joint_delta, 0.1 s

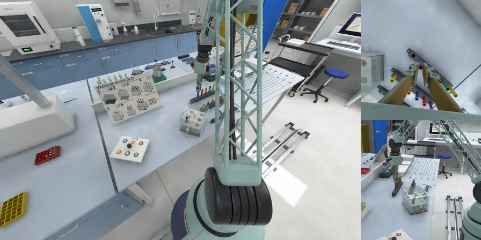R joints 33 42 93 0 44 113, 727 -455 131, 0 0 -100, 56 -83 0, 14. Torso joints 159. Base. Head -33 48. Camera 47 167 727, 57 -36 -74, -54 -84 0

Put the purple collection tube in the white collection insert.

R500479489500533500486
